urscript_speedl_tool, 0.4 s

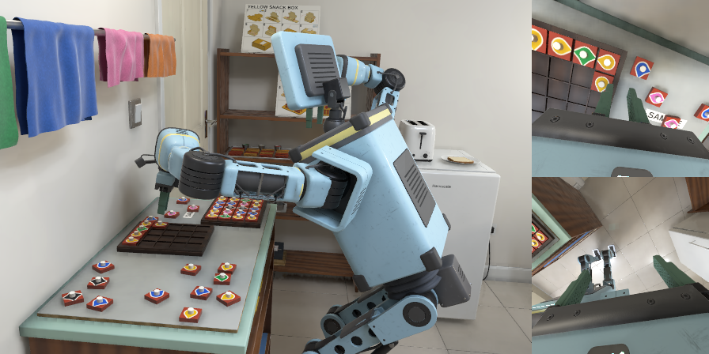R 195 259 1729, 0 100 0, 43 0 90, 110. L -296 464 1285, -18 98 0, -2 0 100, 26. Base. Camera 1392, 1 27 96, 100 -3 0

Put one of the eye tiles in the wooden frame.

speedl(in_tool([0.000, 0.000, 0.000, 0.00, 0.00, 0.00]), a=5) # right
rq_move(0) # right
speedl(in_tool([-0.023, 0.189, -0.001, 0.06, -0.37, -0.66]), a=5) # left
rq_move(196) # left
set_base([0.000, 0.000, 0.000])
